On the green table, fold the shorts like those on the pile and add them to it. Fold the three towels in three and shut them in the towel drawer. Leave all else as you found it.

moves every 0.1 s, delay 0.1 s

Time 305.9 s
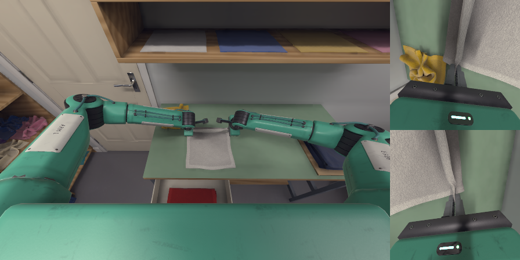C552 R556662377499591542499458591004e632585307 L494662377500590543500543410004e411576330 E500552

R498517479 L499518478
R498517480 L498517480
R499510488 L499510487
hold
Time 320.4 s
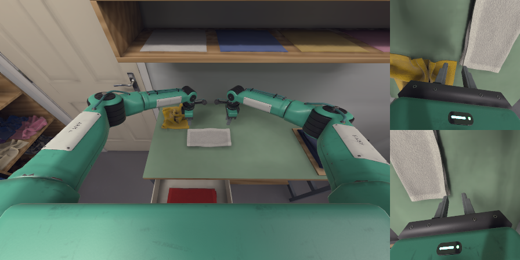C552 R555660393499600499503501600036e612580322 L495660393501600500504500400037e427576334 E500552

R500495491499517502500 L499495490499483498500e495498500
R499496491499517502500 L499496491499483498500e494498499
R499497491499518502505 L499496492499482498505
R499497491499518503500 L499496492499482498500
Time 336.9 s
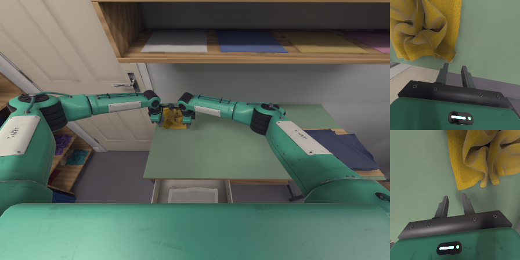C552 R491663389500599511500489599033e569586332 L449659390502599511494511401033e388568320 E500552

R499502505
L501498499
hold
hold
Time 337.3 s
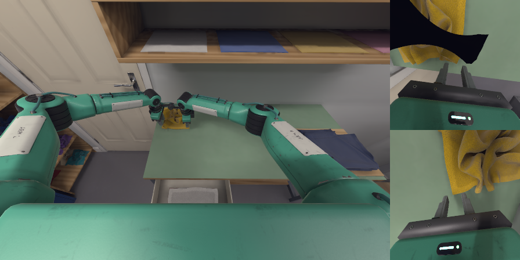C552 R490664392499599512496488599033e564587332 L449659393502599512489512401033e390569322 E500552

hold
R499514500500499500500e490505498
R498526501500498500500e483511496
R499523500 Le504498503
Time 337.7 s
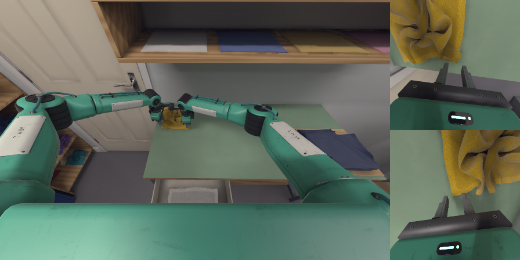C552 R489668393499599512495488599033e563587332 L449659393502599512490512401033e390569322 E500552

R501514499
R501508499
R501507499500500500495
R501504500
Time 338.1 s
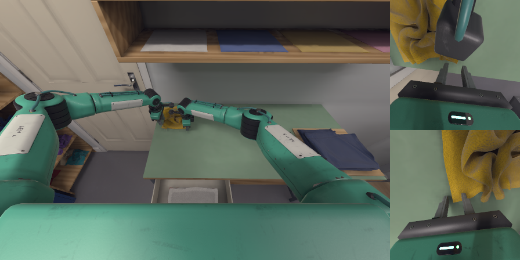C552 R489674393499599512495488599033e560591331 L449659393502599512490512401033e391568322 E500552

R501501500501500500492
R501501501
R501501502501500500495
hold
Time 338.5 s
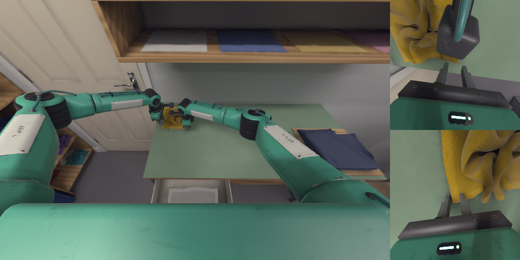C552 R489675394499599513494487599019e559591331 L449659394502599512490512401033e391568322 E500552

R501500502501500500493
R501501503
R501500503501500501496
R501500503502500501500
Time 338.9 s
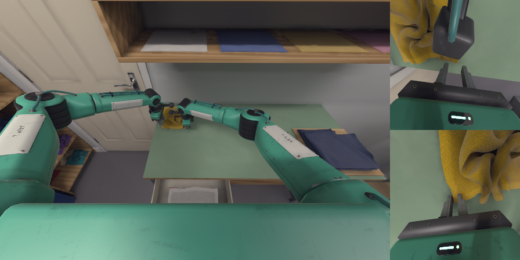C552 R489675395499599513494487599009e558591331 L449659394502599512490512401033e391568322 E500552

R502501502502500500497
R502501502
R502502503
R502502503
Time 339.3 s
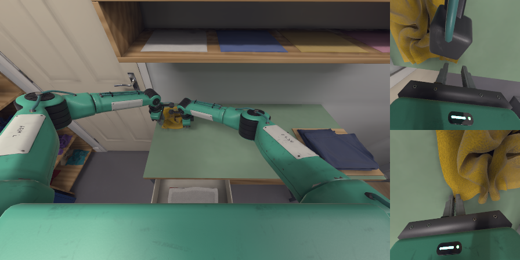C552 R489674396499599515494485599005e558591331 L449659394502599512490512401033e391568323 E500552

R502502503501500500500
R502502502501500500490
hold
hold
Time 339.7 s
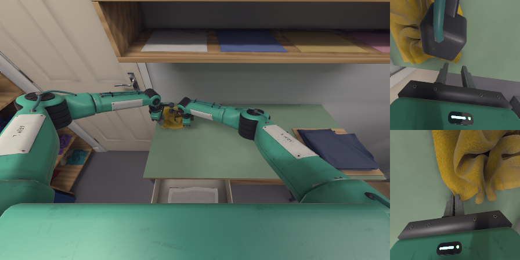C552 R489674397499599516494484599003e558591331 L449659394502599512490512401033e391568323 E500552

hold
R505499498
R508494498
R510494497500501500500
R512495497500502500500
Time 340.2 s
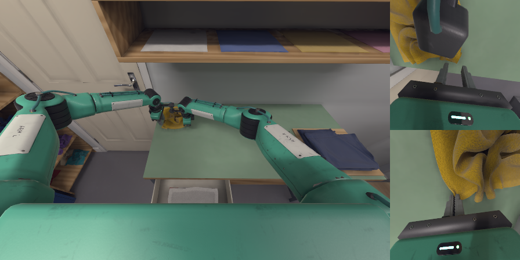C552 R490673397499599515494484599002e560590331 L449659393502599512490512401033e391568322 E500552

R512496497
R513496498500501500500
R513497498500501500500
R515498498500502500500
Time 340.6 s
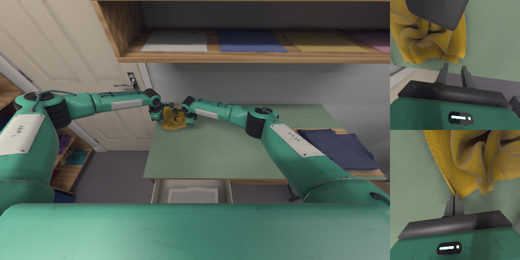C552 R495671396499599515496485599002e565590331 L449659393502599512490512401033e391567322 E500552

R517498497e512497501
R518498497500501500500
R519498497500502500500
R518499496
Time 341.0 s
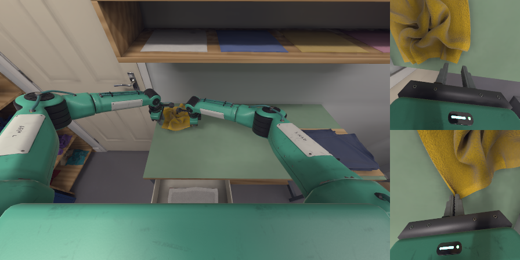C552 R501671395500599516498484599002e572589331 L449659393502599512490512401033e391568322 E500552

R512499497
hold
R501499499
hold
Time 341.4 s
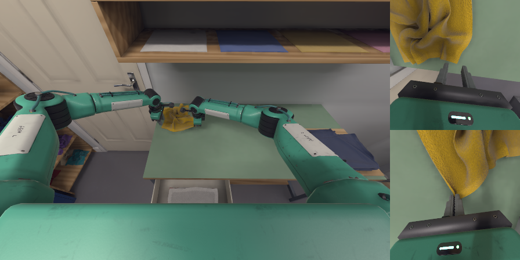C552 R506671395500599515499485599002e577589331 L449659393502599512490512401033e390568322 E500552

hold
hold
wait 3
L501510500500503500500
L501522502500507500500
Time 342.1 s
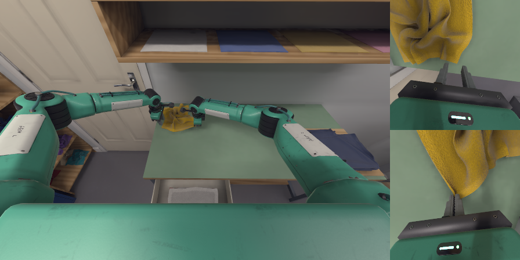C552 R506671395500599515499485599002e577589331 L449659393502599512490512401033e391568322 E500552

R501499499 L501528502500508500500
L500525502500507500500
L500519501501505500500
L501512500
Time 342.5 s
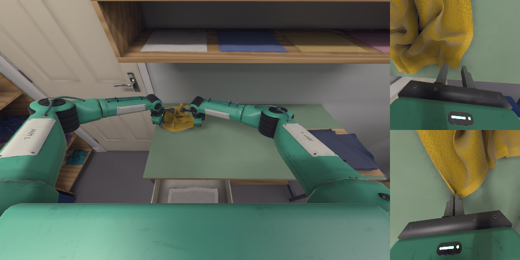C552 R506671395500599515499485599002e577589331 L449670395503599511480512403033e394574323 E500552

L501509499
L501508499500500500495
L501505500
L501503501501500500491
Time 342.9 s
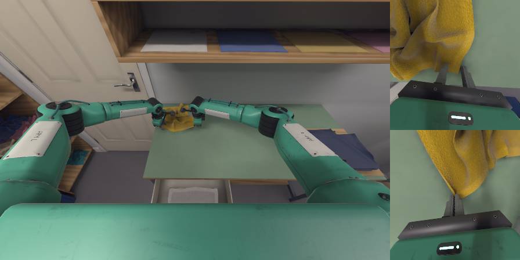C552 R506671395500599515499485599002e577589331 L449674395503599512478512403032e395577323 E500552

L501503503
L501503503501500500493
L501503504
L502502503502500500495
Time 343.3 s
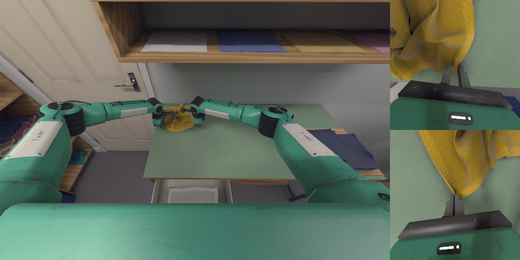C552 R506671395500599515499485599002e577589332 L449675396503599512478512403018e396578324 E500552

L502502504
L502502502502500499495
L502502503
L502502502501500500496
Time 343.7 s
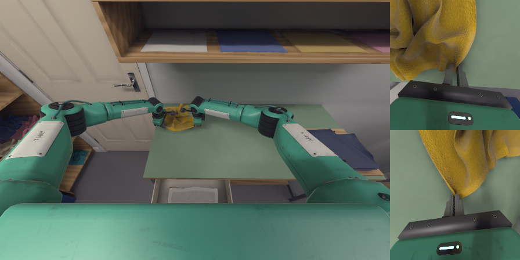C552 R506671395500599515499485599002e577589332 L449674397503599513478514404010e396578324 E500552

L502502503501500500500
hold
L502503502501500500500
L502503503
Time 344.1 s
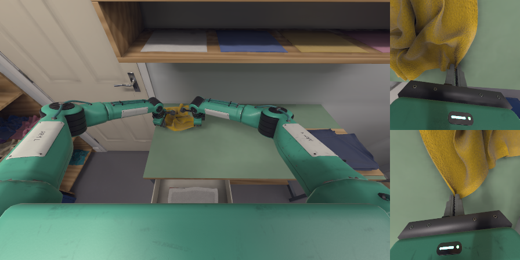C552 R506671395500599515499485599002e577589332 L450674398503599514478515404005e396578324 E500552

hold
hold
hold
R504491501504500500500 L503491501505498499500e496493500
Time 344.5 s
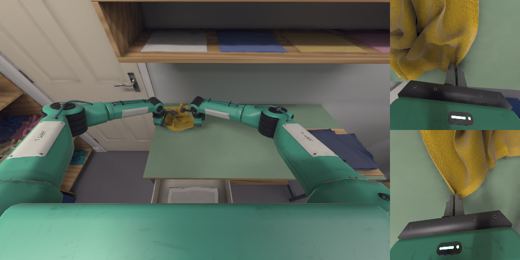C552 R506671395500599515499485599002e577589332 L450674399503599514478515404005e397578324 E500552

R507481503507500500500 L504479502508496498500e490484499
R509475503509501501500 L506471501509495498500e488483497
R509475501509501501500 L506468499509495499500
R510474501509500500500 L506467499509495499500
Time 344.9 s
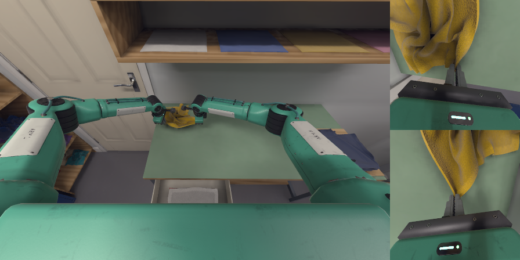C552 R509664396500597525500475597002e583586331 L451666398504597525483525405005e393573322 E500552

R510474502509500499500 L506469500509495498500
R511472504511500500500 L508469502511496498500
R513470504514500500500 L510467502514497499500
R515469503515500500500e523485497 L512466502515498499500
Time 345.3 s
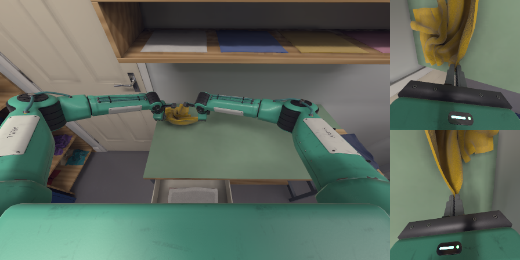C552 R513653398500592540500460592002e591580331 L454653399504592540490540409005e388567320 E500552

R516467503515500500500 L513465501515497499500e495490498
R516466503515500500500 L514465501515497499500e497491499
R516465503515500500500 L514465502515497499500e499494500
R516465503515500500500 L514466501515497499500
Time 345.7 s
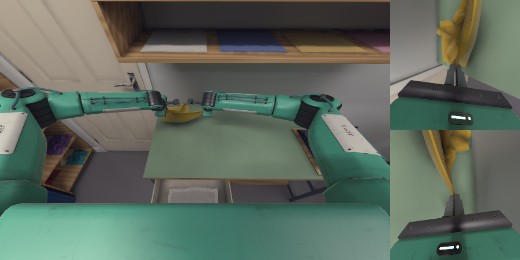C552 R519638400499581559500441581002e602574329 L460638401504581559494559420005e384562319 E500552

R516464502515500499500 L515464501515497499500
R516464502515500499500 L514465501515497499500
R515464502515500500500 L513465501515498499500
R513466501514500500500 L511466500514499500500
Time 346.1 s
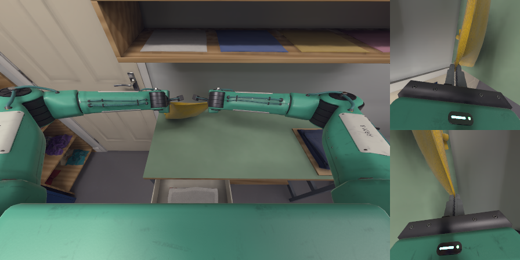C552 R526623401499566575499425566002e611569326 L465623401502566575499575434005e384561319 E500552

R512467500512501500500e512491494 L510466500512499500500e503493504
R512467500511501500500e511489495 L510467500511499500500
R511467500511500500500e512490494 L510467499511499500500
R511468499511500500500 L510467498511499500500
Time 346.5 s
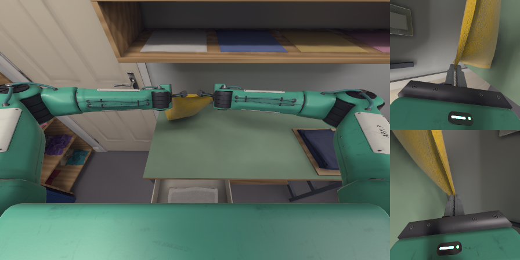C552 R531609402500552585500415552002e617565323 L470610402501552586499586448005e385559320 E500552

R510467499511500500500 L509467499511499500500
R510467499511500499500 L508468499510499500500
R509469499511501499500 L507470498510500500500
R505481498507501500500 L504481498507500500500
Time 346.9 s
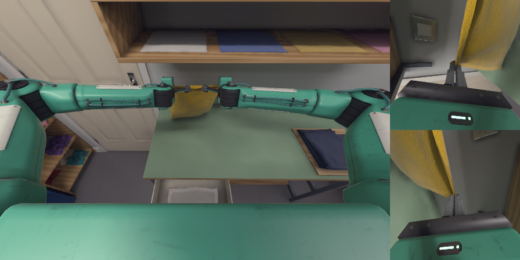C552 R535596402499538592499408538002e622562320 L474596402500538592500592462005e387557321 E500552

L501493499
R500498499
hold
hold
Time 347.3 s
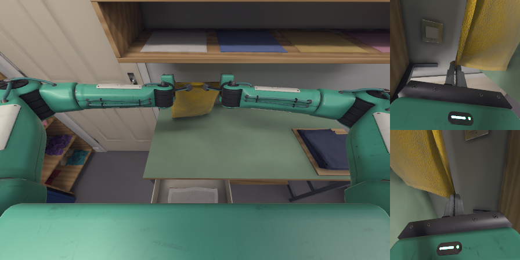C552 R536593402500535594500406535002e623562319 L474593402500534594500594466005e387556321 E500552

hold
hold
hold
hold
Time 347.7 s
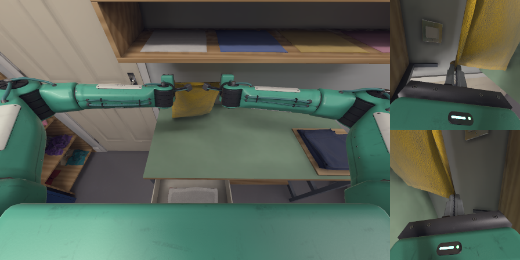C552 R536593402500535594500406535002e623562320 L474593402500534594500594466005e387556321 E500552

hold
hold
hold
hold
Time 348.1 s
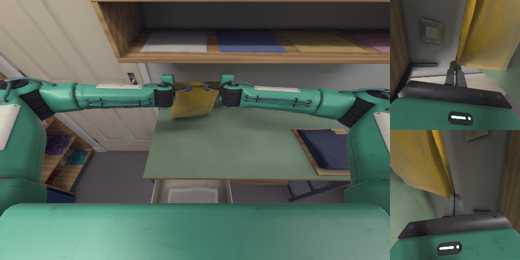C552 R536593402500535594500406535002e623562319 L474593402500534594500594466005e387556321 E500552

hold
hold
hold
R500504485497500500500e502497499 L499503485496500500500e497497498
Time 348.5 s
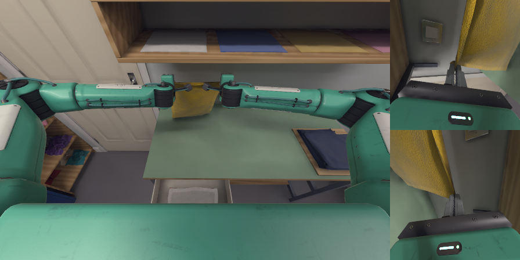C552 R536593402500535594500406535002e623562319 L474593402500534594500594466005e387556321 E500552

R499509472493500500500 L499508471492500500500e495496497
R499511465491500500500 L498510465491500500500e494498496
R499511466491500500500 L498511466491499500500e495501497
R499512467490500500500 L499513467491499500500e496500498
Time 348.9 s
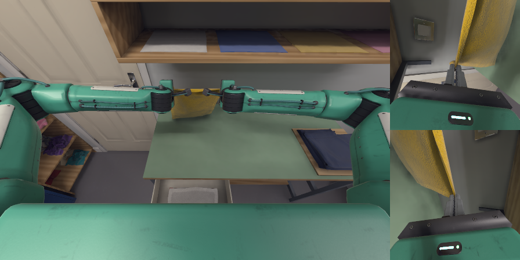C552 R536597391499544590500410544002e625561318 L474597391500544590500590456005e385555320 E500552

R499513469490500500500 L499514468491500500500
R499513469491501500500 L499513469490500500500
R499514468490501500500 L499514468490500500500
R499514468490500499500 L499514468490500500500
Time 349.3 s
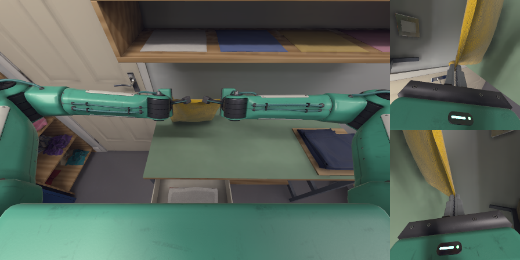C552 R535602377499556583500417556002e627561317 L474602377500556583500583444005e383555319 E500552

R499515468490500499500e500501500 L498514468490500501500
R499515469489500500500e499501500 L498514469490500501500
R499516469488500500500e499502500 L499516469489500500500
R499517469488500500500 L499517469488499500500
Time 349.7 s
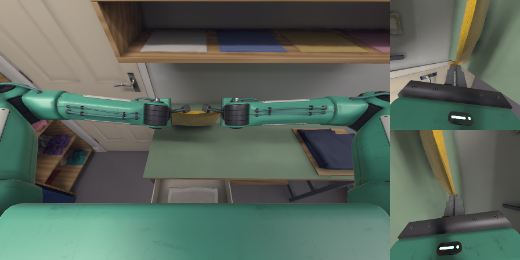C552 R535609364499568573500427568002e627562317 L473609364500567574500574433005e381557318 E500552

R499517469488500500500 L499517469488499500500
R499517470488500500500 L499518469488500500500e498503499
R499518470488500500500 L498518470488500500500
R498519470488500500500 L499517471488500500500
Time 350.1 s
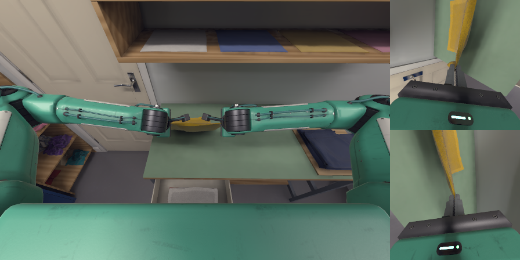C552 R534617352499579561500439579002e627565316 L473617352500579561500561421004e381559317 E500552

R499518471488500500500 L499518472488500500500
R499518473488500500500 L499518473488500500500
R499518474488501500500 L499518473488500500500
R499519474488501500500 L499519473488500500500
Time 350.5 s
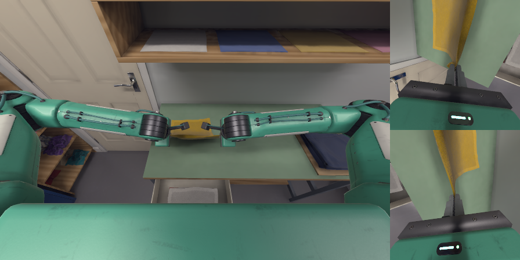C552 R534625340499589546500454589002e627569316 L472625340500589546500546411004e380562317 E500552

R499519474488500500500e499505500 L499519475488500500500
R499519475487500500500e498505500 L499519476488500501500
R500517478488500500500e499509498 L499517478489500500500
R500511486493500500500e500508498 L500510485493500500500
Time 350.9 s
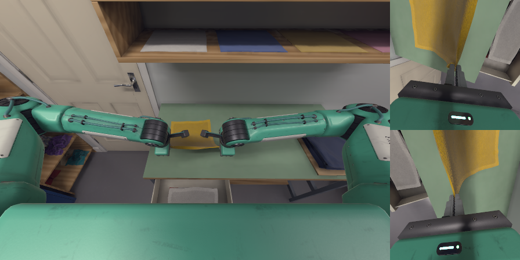C552 R534633330500596530500470596002e626572316 L472633330500595530500530405004e380567316 E500552

R500503494
hold
L500500499
hold
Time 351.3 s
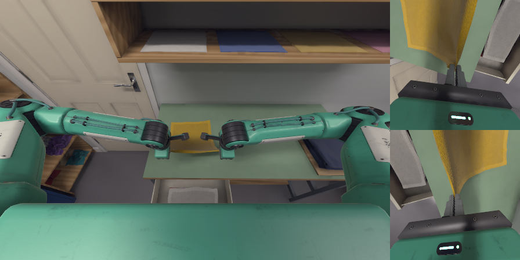C552 R534635327500597526500474597002e626574316 L472635327500597526500526403004e380568316 E500552

hold
hold
R499500499
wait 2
R500499499499500500500
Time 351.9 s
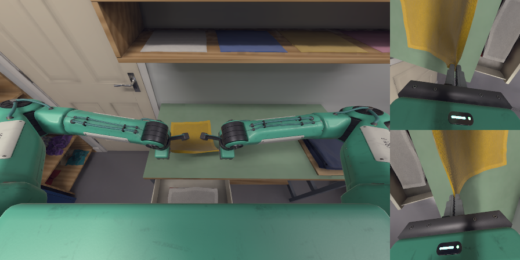C552 R533635327500596526500474596002e626574316 L472635327500597526500526403004e380568316 E500552

hold
hold
hold
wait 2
R498511503497498499500 L497511500496499500500
